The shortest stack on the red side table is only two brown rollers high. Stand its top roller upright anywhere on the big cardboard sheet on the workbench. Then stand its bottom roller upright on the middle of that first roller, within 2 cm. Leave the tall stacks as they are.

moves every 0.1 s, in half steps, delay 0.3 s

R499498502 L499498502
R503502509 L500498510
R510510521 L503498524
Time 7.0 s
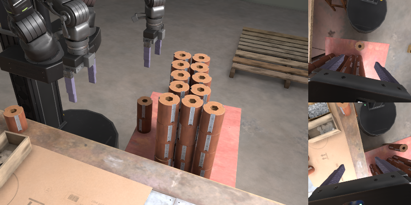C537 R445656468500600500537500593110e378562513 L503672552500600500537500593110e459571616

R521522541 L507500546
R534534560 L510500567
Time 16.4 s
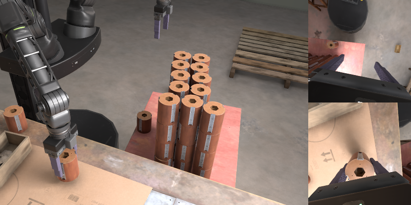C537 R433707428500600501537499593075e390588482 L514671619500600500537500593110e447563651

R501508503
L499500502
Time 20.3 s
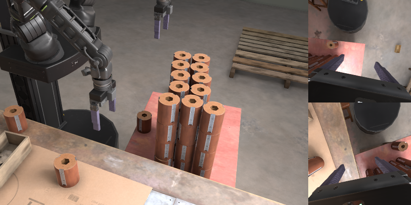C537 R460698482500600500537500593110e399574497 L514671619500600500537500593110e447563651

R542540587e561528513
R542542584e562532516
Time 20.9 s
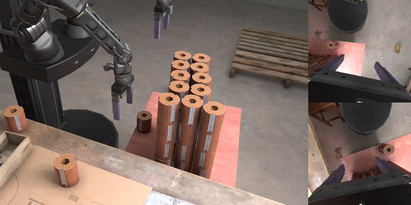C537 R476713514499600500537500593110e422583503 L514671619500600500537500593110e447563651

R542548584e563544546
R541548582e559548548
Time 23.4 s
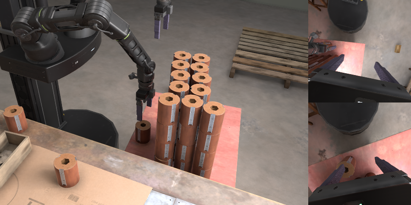C537 R496747551500600500537500593110e451611525 L514671619500600500537500593110e447563651

R495498458
R496500473
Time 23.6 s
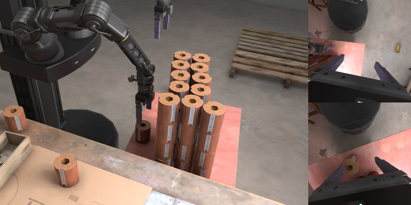C537 R496747545500600500537500593110e450611521 L514671619500600500537500593110e447563651

R498500489
R498498496
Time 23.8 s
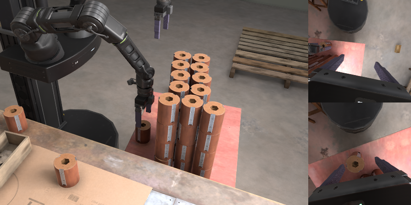C537 R495747538500600500537500593110e448611518 L514671619500600500537500593110e447563651

R498498499
hold
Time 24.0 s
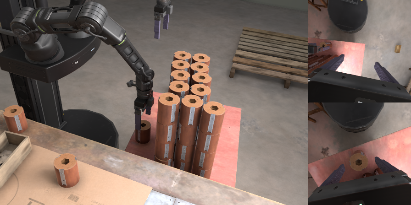C537 R495747535500600500537500593110e448611516 L514671619500600500537500593110e447563651

hold
R500510500
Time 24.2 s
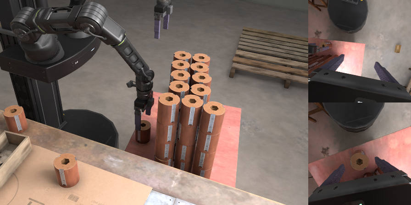C537 R495747535500600500537500593110e448611515 L514671619500600500537500593110e447563651

R501524498
R499540497
R499552497500500500484e512548501
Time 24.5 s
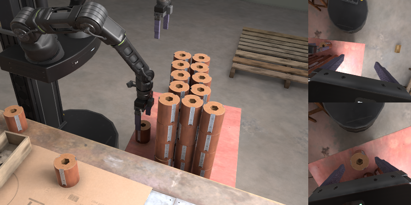C537 R495747535500600500537500593110e448612516 L514671619500600500537500593110e447563651

R498556499e511550502
R499552502e508544506
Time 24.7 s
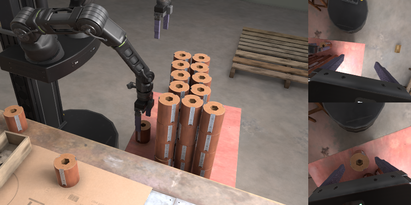C537 R495750535500600500537500593110e448613516 L514671619500600500537500593110e447563651

R500538500e507534507
R498524499498500499460e503524502
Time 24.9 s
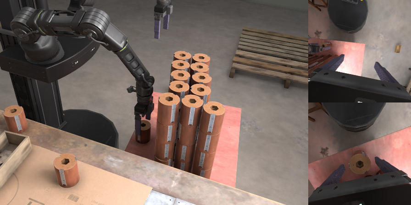C537 R495755534499600500537500593110e450618516 L514671619500600500537500593110e447563651

R497512501498500499460e500510500
R498504499501500498460e500502500
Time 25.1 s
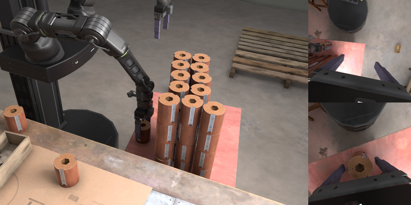C537 R495762534499600500537500593104e451624517 L514671619500600500537500593110e447563651

R500500500501500498460e502504501
R498500499500500500490
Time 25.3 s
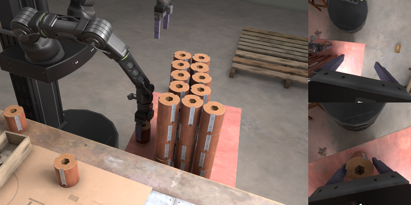C537 R495765534499600500537500593086e451626517 L514671619500600500537500593110e446563651

R498500499500500500490
R498500499500500500490
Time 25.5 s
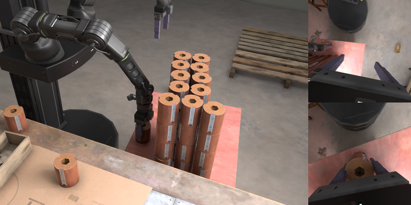C537 R495765534500600500537500593075e451627517 L514671619500600500537500593110e447562651

hold
hold
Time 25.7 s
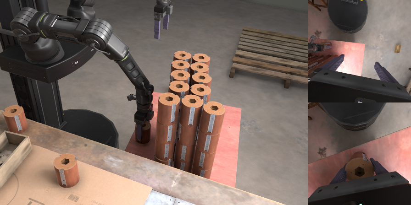C537 R495765534500600500537500593075e451627517 L514672619500600500537500593110e447563651

hold
hold
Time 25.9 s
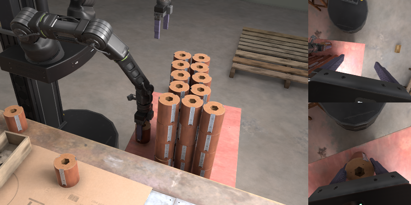C537 R495765534500600500537500593074e451627517 L514671619500600500537500593110e446563651

hold
R498488499
R498470499
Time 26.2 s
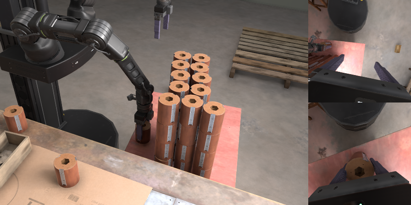C537 R495765534500600500537500593074e451627517 L514671619500600500537500593110e447563651

R500442500
R497418498
R492408490
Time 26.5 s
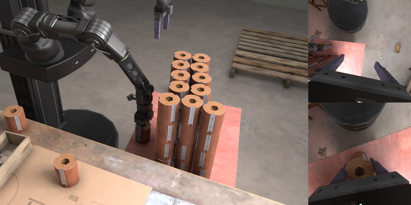C537 R495765534500600500537500593074e451626517 L514672619500600500537500593110e447563651

R488412482
R488432482
